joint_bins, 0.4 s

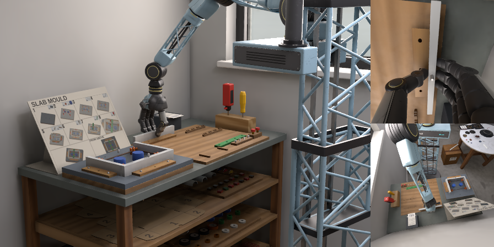R joints 11 78 26 75 -46 34 22, 835 65 910, 5 2 -100, 98 21 6, 14, tips 0 -21 176, 30 16 178, 0 17 178, -30 16 178. Torso joints 831. Base. Camera -1215 1608 1543, 75 -63 -23, -64 -76 -1

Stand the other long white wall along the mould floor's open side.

129 123 129 132 128 129 128 0 128 147 118 128 120 124 128 118 124 128 119 124 128 128 128 128
